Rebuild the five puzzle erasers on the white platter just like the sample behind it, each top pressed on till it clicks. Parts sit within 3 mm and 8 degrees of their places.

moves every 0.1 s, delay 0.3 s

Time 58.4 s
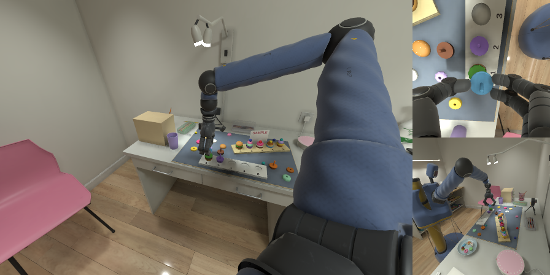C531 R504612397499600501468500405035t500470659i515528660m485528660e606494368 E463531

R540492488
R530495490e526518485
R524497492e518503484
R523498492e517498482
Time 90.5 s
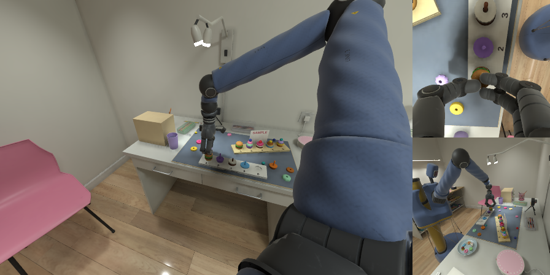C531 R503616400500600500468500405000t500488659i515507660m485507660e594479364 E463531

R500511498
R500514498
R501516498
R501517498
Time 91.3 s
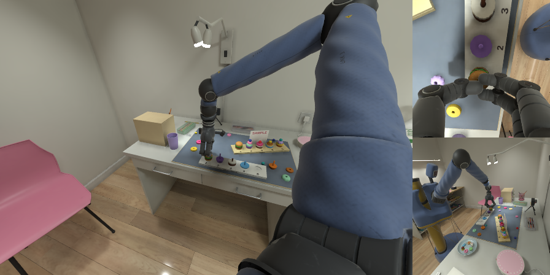C531 R502620400500600501468501405000t500492653i515504656m485504657e593480367 E463531

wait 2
R501511498
R502503498
R501496498
R501489498
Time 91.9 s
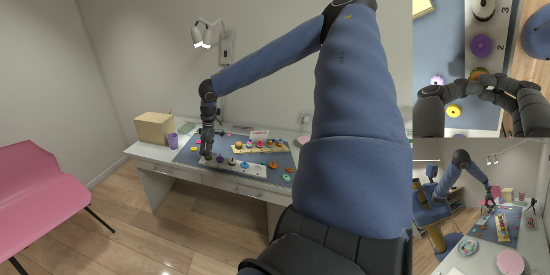C531 R502620401500600501468501405000t500492652i515504656m485504656e593480368 E463531

R500485499500498500500t500501501
R498484502500497500500t500501500e503498499
R495489513500494500500t500494501i500505500m500505500
R492494525500491500500t500483503i500518501m500518501
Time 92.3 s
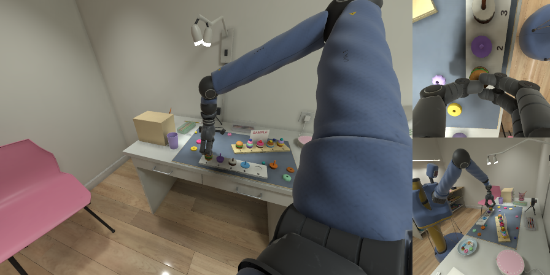C531 R502617399500600500468500405000t500492656i515505659m485505659e594479365 E463531

R489498534500487500500t500475503i500525501m500525501
R488500538501484500500t500478503i500524501m500523501
R488503539501483500500
R488504538501483500500i500507500m500507500e478511516
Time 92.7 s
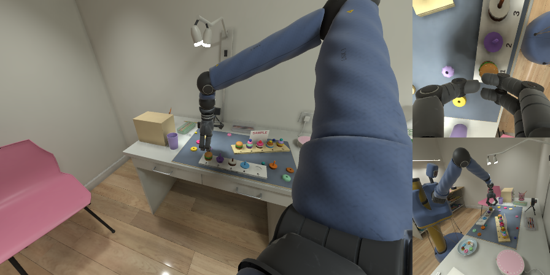C531 R500614407500600500479500402009t500483658i515514659m485514660e591478365 E463531

R488505537501483500500e483519520
R489506538501483500500t500500499
R488507540501484500500t500501498e477517518
R487508539501484500500e478522520
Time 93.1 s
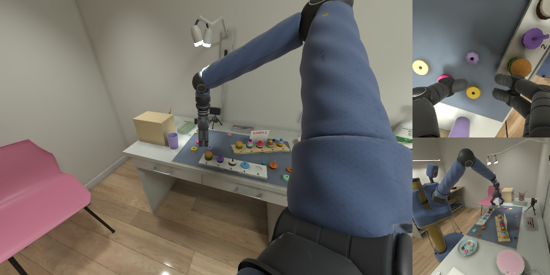C531 R495615424500600499504499400045t500465660i515533660m485532660e581478370 E463531

R489510534501487501500
R491510528501491501500
R494508518
R497507508
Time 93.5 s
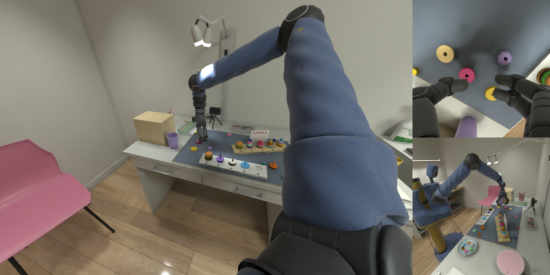C531 R490619440501600499527499404045t500466659i515533660m485533660e571485377 E463531

R499503502
R500500499501500500500
hold
hold
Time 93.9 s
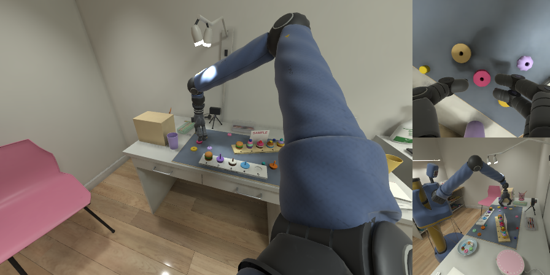C531 R488623447500600499533499405045t500466658i515533660m485533660e565488380 E463531

R498506498
R497512498
R498516498
R499513499
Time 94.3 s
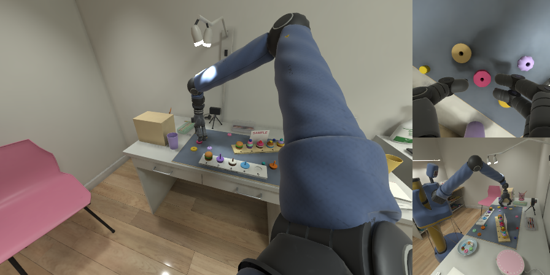C531 R488624447500600500533500405045t500466658i515533660m485533660e565488380 E463531

R500510499
R500506499
hold
hold
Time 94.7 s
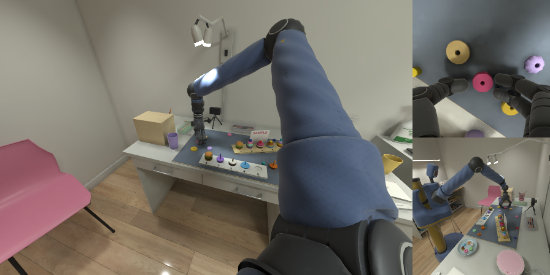C531 R487630447500600500533500405045t500466658i515533660m485533660e563491382 E463531

Rt500506500i500496500m500495500
Ri500495500
Rt500506500i500495500m500495500
Ri500495500m500495500
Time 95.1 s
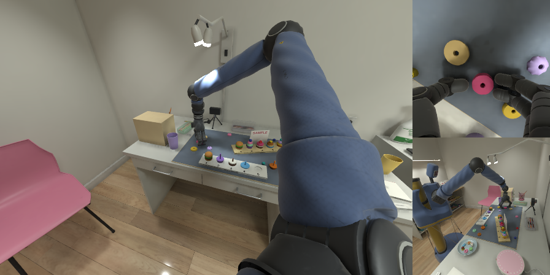C531 R487632447500600500533500405045t500466658i515533660m485533660e563492383 E463531

Rt500502500i500495500m500495500
Rt500497500i500499500m500499500
Rt500500499m500499499
Ri500500499
R500498498t500503499i500498499m500498499
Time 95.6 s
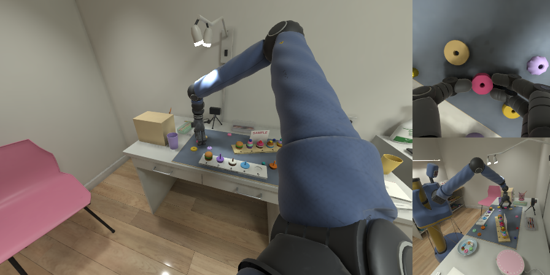C531 R487632447500600500533500405032t500472659i515527660m485526661e563492383 E463531

R500494498
R500489498
R502480497500502500500
R505473492500505500500
R513468482500508500500m500498500e524491490
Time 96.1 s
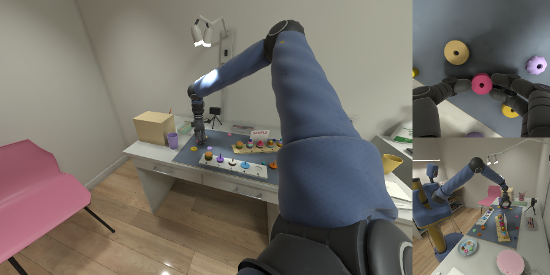C531 R487631447500600500533500405032t500472658i515526660m485526660e563492383 E463531

R522469472500511500500
R529475464500513500500
R533483459499513499500
R534489457499514499500
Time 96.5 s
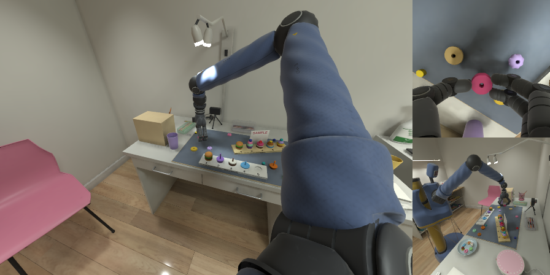C531 R491620442500600500524501403032t500472658i515526660m485526660e570487379 E463531

R535492456499515499500
R536494455499515499500e551514484
R536494455499515500500e552517482
R536494456499514500500e550519481
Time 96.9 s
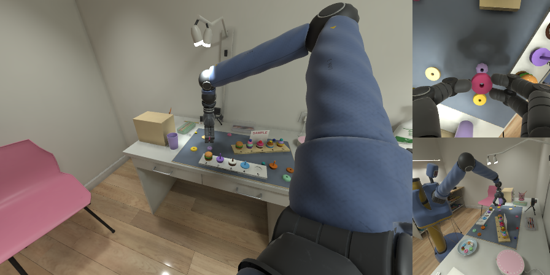C531 R505613426500600501504501400032t500472658i515526660m485526660e590485371 E463531

R535494456499514499500
R534497456499513499500
R532501459499511499500
R527506466499508499500e529512482
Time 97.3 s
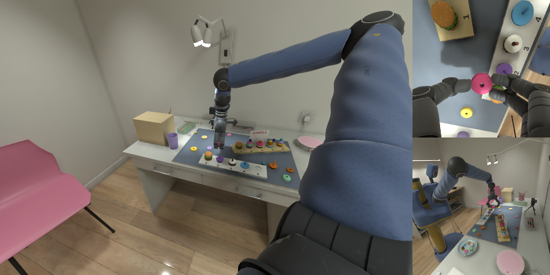C531 R520611408499600501483501401032t500472658i515526660m485526660e612491362 E463531

R520510474e513493483
R511511484499502498500e501487490
R505509492499501499500e498492495
R502505497e500498498
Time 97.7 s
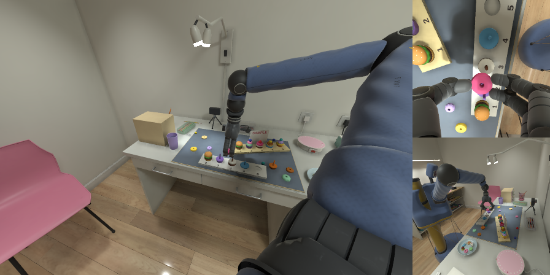C531 R532613393499600501469501405032t500472658i515526660m485526660e630500354 E463531

R501501499
Rt500502500i500498500m500497499
hold
hold
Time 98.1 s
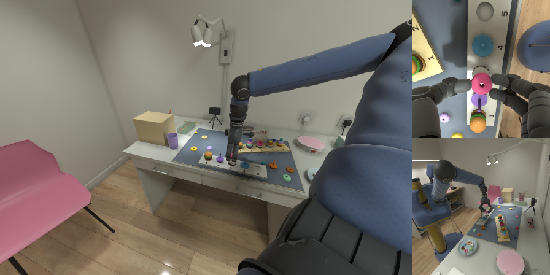C531 R534616390500600500468500405032t500472658i515526660m485526660e630495350 E463531

hold
R501500499
R502502499
R502504499
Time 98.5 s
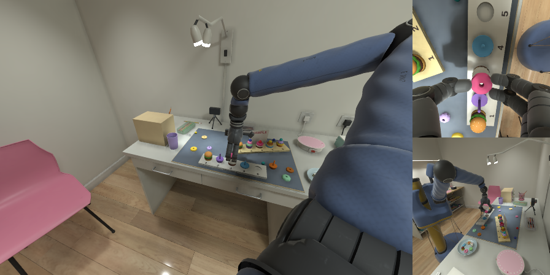C531 R534616390500600500468500405032t500472659i515526660m485525660e630495351 E463531

R501505499
R500507499
R499508499
R500509499
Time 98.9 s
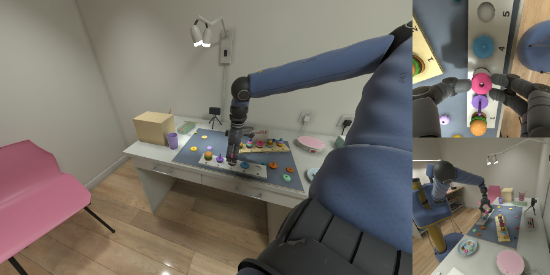C531 R535618390500600500469500405032t500472659i515526660m485525660e630496351 E463531

R500508499
R500504499
hold
hold
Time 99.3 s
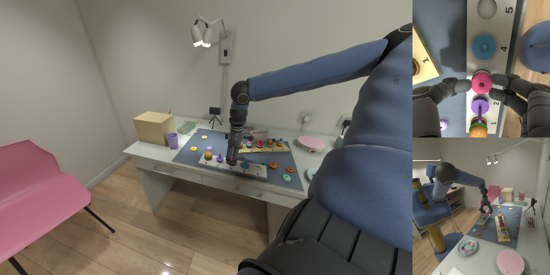C531 R535622390500600500468500405031t500472659i515526660m485525660e630498352 E463531

Rm500498499
Rt500501500i500499500m500499500
Rt500499500i500501500m500501500
Rt500498500i500502500m500502500
Rt500496500i500504500m500504500
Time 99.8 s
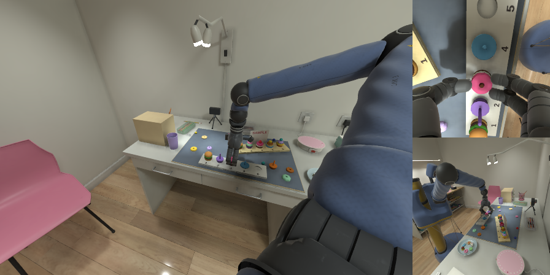C531 R535623390500600500468500405031t500472659i515526660m485525660e630498353 E463531

R499499498i500505500m500505500
hold
Ri500502500
R500498499
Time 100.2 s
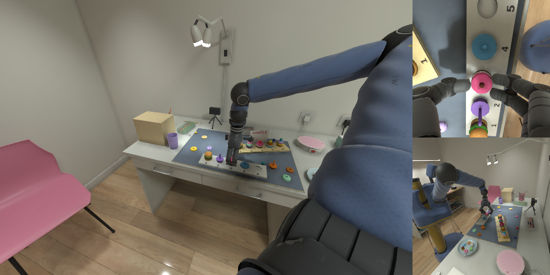C531 R535623390500600500468500405037t500469659i515528660m485528661e630498353 E463531

hold
R500497499
R500493499
R500486500500501500500t500506500i500495500m500495500
R503477503500504500500
R507470508500507500500i500495500m500495500e501480485
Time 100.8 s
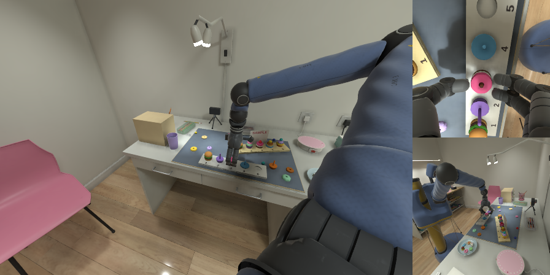C531 R535623390500600500468500405041t500467659i515531660m485531661e630498353 E463531

R515468518500511500500t500501499i500499499m500499499e499472480
R522469529500514499500t500501500i500498500m500498500e502480483
R528476536500515500500t500499499i500498499m500498499e506495489
R531484539500516500500t500500499i500497499m500497499e500490491
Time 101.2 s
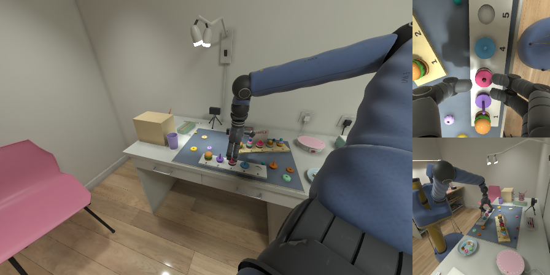C531 R537615392500600500463500407031t500473659i515527660m485527661e631494348 E463531

R532489540500517499500t500500499i500499500m500499500e492482493
R531489540501517499500t500501501e492488497
R531489540501518499500i500501501
R533490540501518499500m500501500
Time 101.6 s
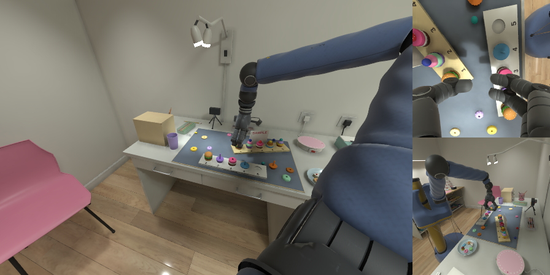C531 R548605407499600499444499417029t500473658i515525660m485525660e631487342 E463531

R533491541501518499500
R532491540501518499500
R531490540501518499500
R531490540501518499500
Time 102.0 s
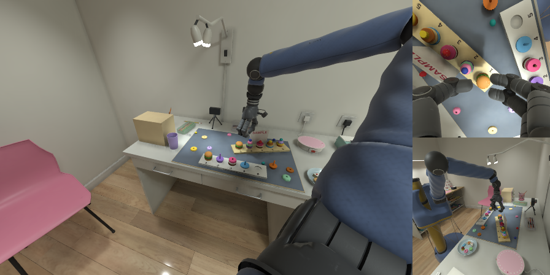C531 R561601424499600499425499434028t500474659i515525660m485524660e629483342 E463531

R532493541501517499500
R532498540501517499500
R530510537501517499500
R526522533501516499500
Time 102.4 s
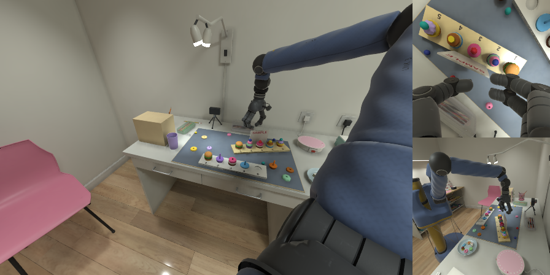C531 R575597442499600499410499456029t500474659i515525660m485525660e626484346 E463531

R520536525501514499500
R514544517501513500500
R507542509501509500500
R503534503
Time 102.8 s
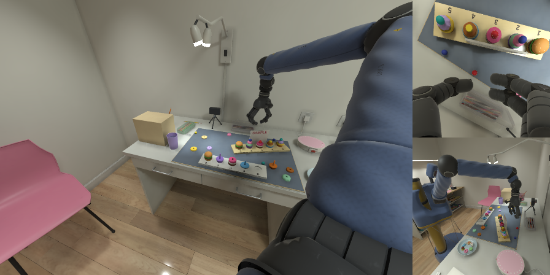C531 R588601458500600499402499480029t500474659i515525660m485525660e621489355 E463531

R499523500502501499500
R499514498
R500505498501500500500
R500501498
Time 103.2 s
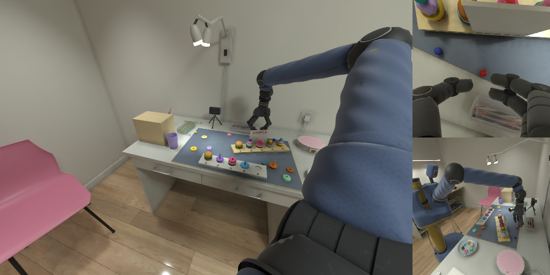C531 R592619463500600499400500493029t500474659i515525660m485525660e622500360 E463531

hold
hold
R500502497
R501507496
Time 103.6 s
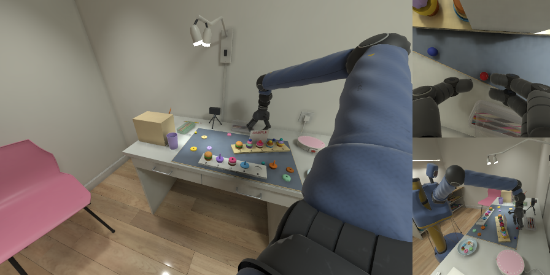C531 R592623463500600500400500493029t500474659i515525660m485525660e623502361 E463531

R501512497
R501514498
R500512498
R500509498
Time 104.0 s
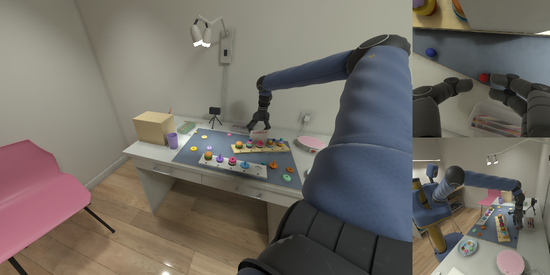C531 R592625463500600500400500493029t500474659i515525660m485525660e624503361 E463531

R499506499
R500503499
R500500499
Rt500504500i500496500m500496500
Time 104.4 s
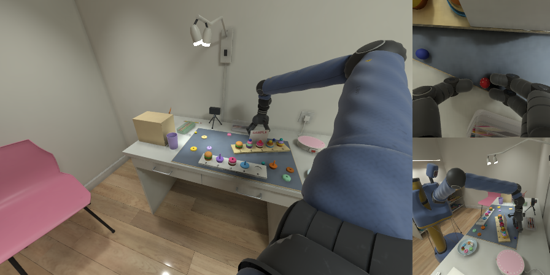C531 R592631463500600500400500493029t500474659i515525660m485525660e624506362 E463531

Rt500505500i500495500m500495500
Ri500495500
Rt500503500i500495500m500495500
Rt500503500i500495500m500495500
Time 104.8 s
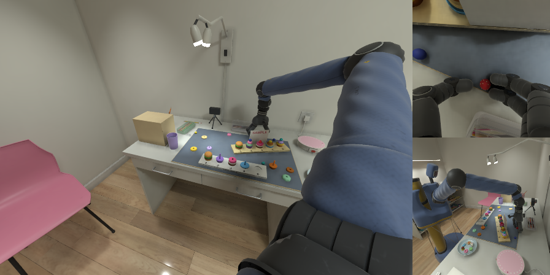C531 R593632463500600500400500493028t500474659i515525660m485525660e624507363 E463531

Ri500495500m500495500
Rt500503500i500495500m500495500
Rt500504500i500495500m500495500
Ri500495500m500495500
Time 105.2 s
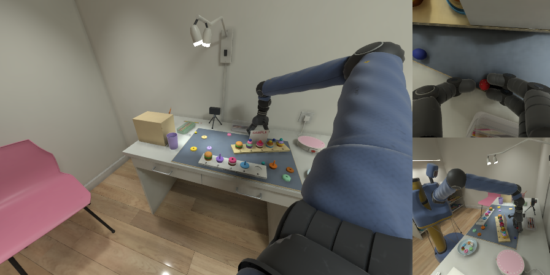C531 R593632463500600500400500493017t500479659i515518660m485519660e624507363 E463531

Rt500504500i500495500m500495500
Rt500500499i500500499m500500499
Ri500500499m500500499
Rt500500499
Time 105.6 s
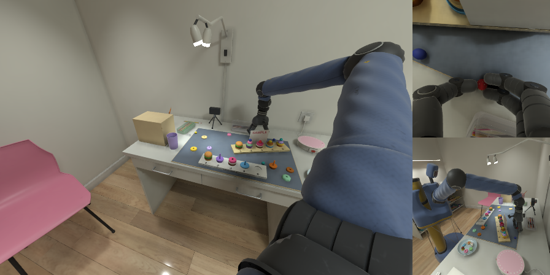C531 R593632463500600500400500493009t500482659i515513660m485513660e624507362 E463531

R500494498
R500489498500499500500
R499479498500497500500
R499469498500494500500
